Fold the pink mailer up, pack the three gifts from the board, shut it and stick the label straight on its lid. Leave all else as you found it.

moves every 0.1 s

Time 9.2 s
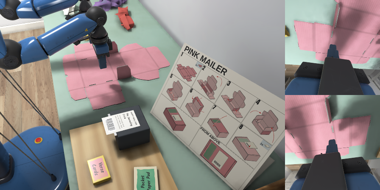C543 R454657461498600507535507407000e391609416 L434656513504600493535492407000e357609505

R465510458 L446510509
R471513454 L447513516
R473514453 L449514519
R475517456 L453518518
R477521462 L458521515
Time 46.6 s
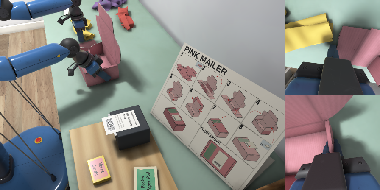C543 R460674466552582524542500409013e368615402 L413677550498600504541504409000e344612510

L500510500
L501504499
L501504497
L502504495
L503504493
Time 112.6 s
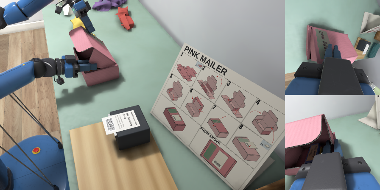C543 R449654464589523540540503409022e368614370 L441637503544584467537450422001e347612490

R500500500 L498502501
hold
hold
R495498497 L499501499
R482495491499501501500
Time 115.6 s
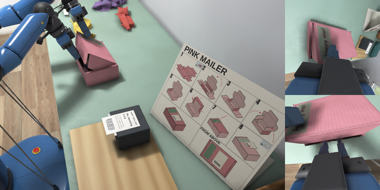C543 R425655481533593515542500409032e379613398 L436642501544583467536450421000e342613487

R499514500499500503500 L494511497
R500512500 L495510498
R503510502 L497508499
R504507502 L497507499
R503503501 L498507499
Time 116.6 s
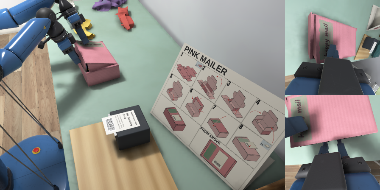C543 R424659480531594515542500409032e379613397 L433649500544584467536450421000e337614485

R485493493 L499504499
R482492492 L498507499
R483490493 L498509499
R487491494 L498510499
R493495497 L498510499
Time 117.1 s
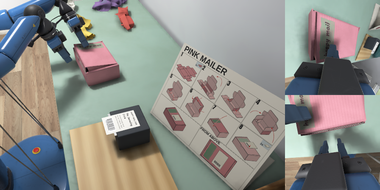C543 R416655477531594515542500409032e376614393 L432653499544584467536450421000e335614484

L499509500
L499508500
L500507500
L500507500
L500507500
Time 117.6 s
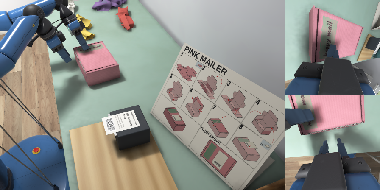C543 R415655477531594515542500409032e376614392 L432657499544584467536450421000e335614484

L500507500
L500505500
L500503500
hold
hold
R508504486499504506497 L500494500
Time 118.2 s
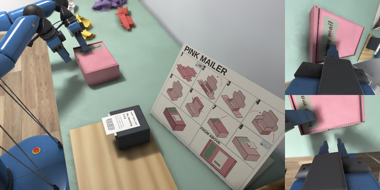C543 R416655476530594514542501409032e376614392 L432658499544584467536450422000e334614484

R515509470499507512500 L500486501501501501500
R520512457500509516500 L500480505504501502500
R523512448501511519500 L499480510507501505500
R521510444504513520500 L498487516511502509500
R518508444507514520500 L498495520514503513500
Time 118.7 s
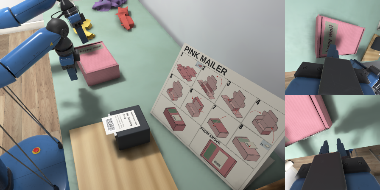C543 R427661450499599515519515403029e374615384 L431650505534591477538465415000e339614486

R516505446510514518500 L497499523514502514500
R516503448513514516500 L497499523513500514500
R516500450516515513500 L497499519512500514500
R515498452518515511500 L498499515509500513500
R517496453520515507500 L498499512507499510500
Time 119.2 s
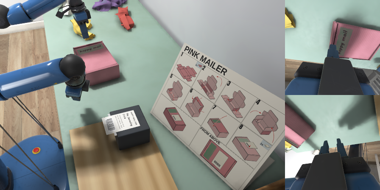C543 R437661422482586547485545412029e369615382 L430650515509600497543494410000e351611489

R518494454521516504500 L498499509505499507500
R520493453522517501500 L499499505503500505500
R522491451522519498500
R522489449522520494500
R522488447522521490500 L499500500
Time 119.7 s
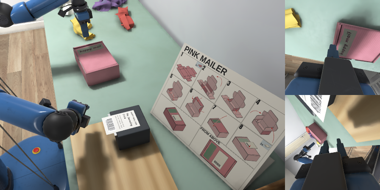C543 R449656395508557582463578450029e372615383 L429650517503600501544500410000e355610490

R520487446520522487500
R516487445517522485500
R516491452515522485500
R521499469512520486500
R524507489508515489500
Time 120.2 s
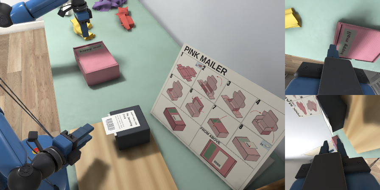C543 R459652371552523582475596489029e377615379 L429650517503600501544500410000e354610490

R521512507504507494500
R515513515
R507507510
R502502503
hold
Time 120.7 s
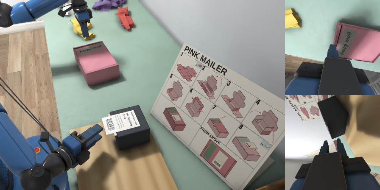C543 R464656375555519581478597492029e378615378 L429650517503600501544500410000e354610490

hold
R505500508
R511500516
R512500518
R510500514
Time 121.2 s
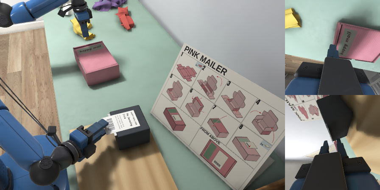C543 R469656381555520581478597492029e377615379 L429650517503600501544500410000e354610490

R506499508500501500500
hold
hold
hold
R500500500500500500471
R500499500
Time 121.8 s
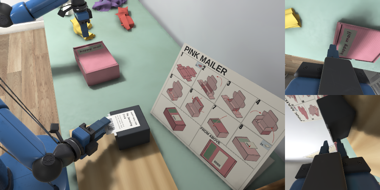C543 R470656383556519581478597492029e377615380 L429650517503600501544500410000e354610490

R500498500
R499498500
hold
hold
R499502500
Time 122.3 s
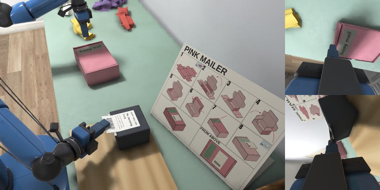C543 R470654383556519581478597492000e377615380 L429650517503600501544500410000e354610490

hold
hold
hold
R496487499
R492473501499499501500
R488467515499494499500
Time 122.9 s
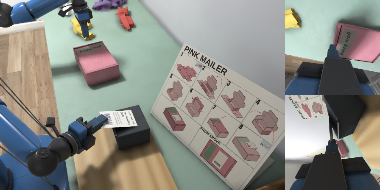C543 R468647383555520581478597491000e374615382 L429650517503600501544500410000e354610490

R488468534498488497500
R491475549498484496500
R494482556498482496500
R495486559496483498500
R495487559494486501500
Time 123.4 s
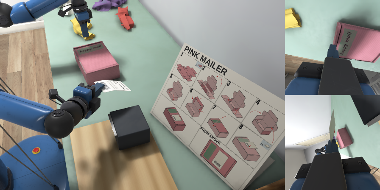C543 R463636412530524593487597480000e370615384 L429650517503600501544500410000e354610490

R492487559492492504500
R490489558491497506500
R487492558490502509500
R484495557491506511500
R482498556493508510500
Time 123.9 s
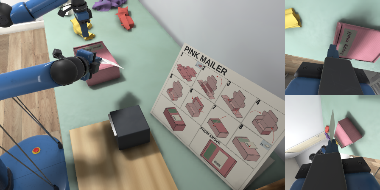C543 R456631444525544586472589463000e364614382 L429650517503600501544500410000e354610490

R480501555495509510500
R477503554498510509500
R475504554500511508500
R474505553503510507500
R475505551505508505500
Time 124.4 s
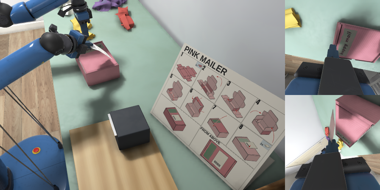C543 R443634474533549580452582469000e363614375 L429650517503600501544500410000e354610490

R480505541504505503500
R486503528504503502500
R493502515
hold
hold
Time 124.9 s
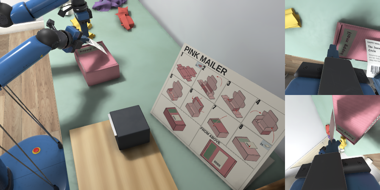C543 R438635484535547581449582475000e367614375 L429650517503600501544500410000e354610490

hold
R500500501501499501500 L504501497500500501536
R500501503 L508502493
R502506503501499500500 L512502490499500501500
R503511502 L515503487499500502500
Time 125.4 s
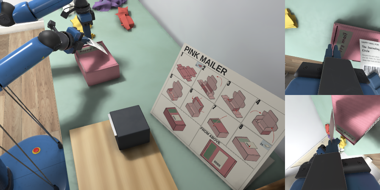C543 R438637485534546582449582475000e367614376 L433651514501600500544500410015e357609490

R505513502 L518503484499500503500
R504513502 L520504482499500503500
R501512500 L520504483498500503500
R497512498 L518503484498500502500
R494513497 L515502486499500502500
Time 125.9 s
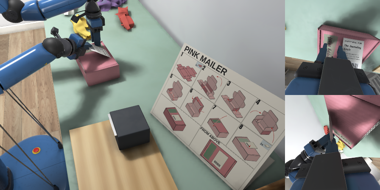C543 R439644485534546582449582475000e368614376 L444653505495600498544500410036e368605490

R492513497 L513502488
R491513497 L510501491499500501500
R492514498 L507501493
R494515497 L504500497
R494516497
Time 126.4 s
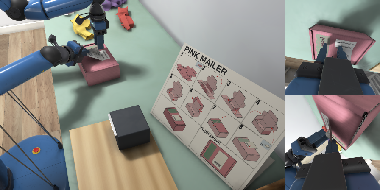C543 R436651484535544583450583476000e366614374 L447654500492600496543500410036e373602489

R494516497
R495515497
R496512497
hold
hold
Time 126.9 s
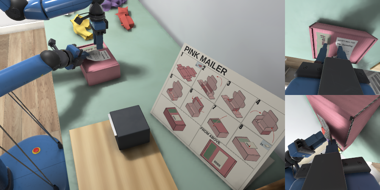C543 R435654484536543583451584477000e366614373 L446654500492600496542500409036e373602489

hold
R502500501500500500500
R505493503
hold
hold
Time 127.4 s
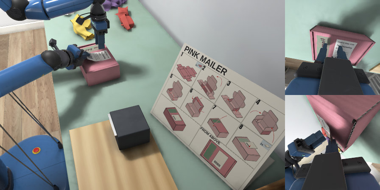C543 R436654484536544583451584477000e366614373 L448654501494600497543500410036e373602489

hold
hold
hold
R500500500500500500513 L504502493
L507504485
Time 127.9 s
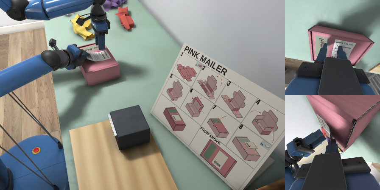C543 R436654484536544583451584477000e366614373 L449654499494600497544500410036e374602488

L509506479
L510507477
L509507482
L506508488
L502508494
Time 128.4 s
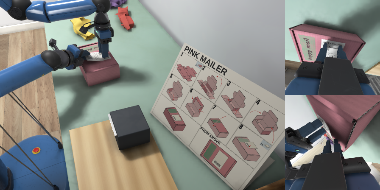C543 R436654484536544583451584477013e366614373 L453659490493600497543500410036e377600485

L501506498
L500503500
hold
hold
hold
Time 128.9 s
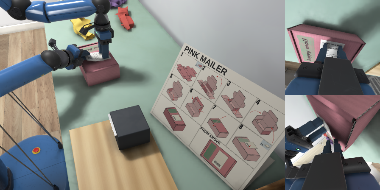C543 R436654484536544583451584477013e366614373 L453659490494600497544500410036e377600485

hold
R494501490498499503500
R488500479
R486493469
R485487463
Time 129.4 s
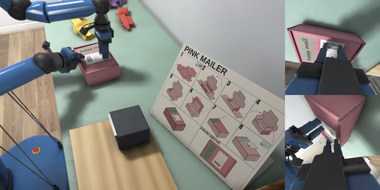C543 R430652473534546582449582475013e360612367 L453659490494600497544500410036e377600485

R486485456 L500504500501500498500
R488485452 L500503500502500495500
R489486451 L499498500503500494500
R490488454 L495494498502500495500
R492490465 L482495492501500497500
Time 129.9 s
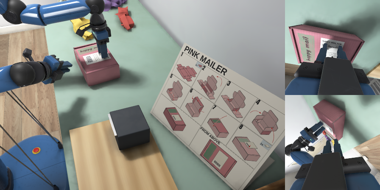C543 R424645447534546582449582475013e337604361 L452658489502600501544500410036e372603483

R495493476 L472500488
R498497487500499500500 L479506491
L492509497
L499507499
hold
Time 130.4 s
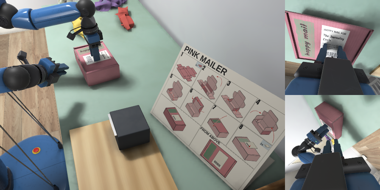C543 R423643443533546582449582475013e330602367 L444660486503600501544500410036e363607482

L500497499
R500500500 L496493498
L482494492
L471499486
L478506490
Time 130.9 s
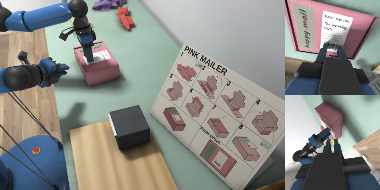C543 R423643443533546582449582475013e330602367 L436659482503600501544500410036e357610481

L491510496
L499507499
hold
hold
hold
hold
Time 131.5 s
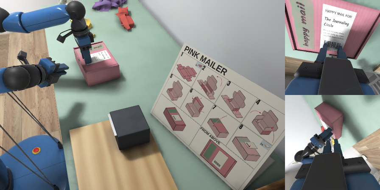C543 R423643443533546582449582475013e330602367 L435660481503600501544500410036e354611480

R501500500500500500523 L500488501502500496500
L497474503504500492500
L482473512504500490500
R499499500 L465480523505500490500
L455488530504500491500
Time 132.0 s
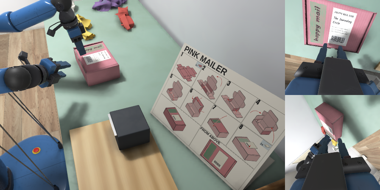C543 R424644443533546582449582475036e330602367 L428650486516598508544500410036e341614481

L451494533504500492500
L451498533504500493500
L455498530503500493500
L464498523503500495500
L475499516503500497500
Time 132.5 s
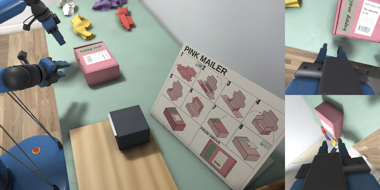C543 R423643443533546582449582475036e330602367 L403648502530595513543499410036e310613476

L487500509
hold
hold
L500500500
hold
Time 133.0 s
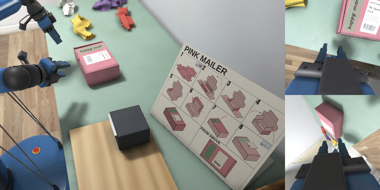C543 R423643443533546582449582475036e330602367 L400648504531594515543500410036e307612475

hold
R499500500 L499500500
R499499500 L499500501
L499500501
R500500501
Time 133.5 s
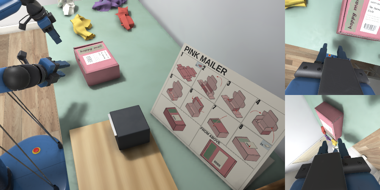C543 R423643443533546582449582475036e330602366 L399648504530594515543500410036e307612474

hold
hold
hold
hold
hold
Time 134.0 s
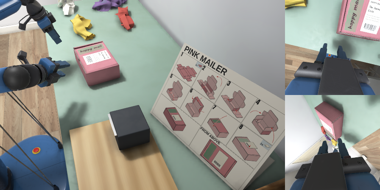C543 R423643443533546582449582475036e330602366 L399648504530594515543500410036e307612474

hold
hold
hold
hold
hold
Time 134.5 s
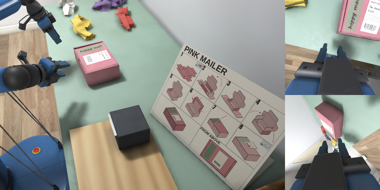C543 R423643443533546582449582475036e330602366 L399648504530594515543500410036e307612474

done
